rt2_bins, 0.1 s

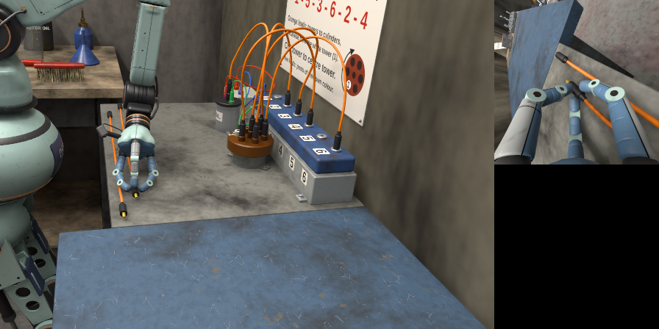R 276 -205 16, -12 -81 -58, 8 57 -82, 16, tips 0 -16 147, 16 4 147, -16 5 147. Base. Camera 192 -1217 552, 30 86 -42, 95 -29 8

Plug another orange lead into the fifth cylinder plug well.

0 128 128 128 128 128 128 245 128 132 126 123 125 126 134 125 126 128 128 128
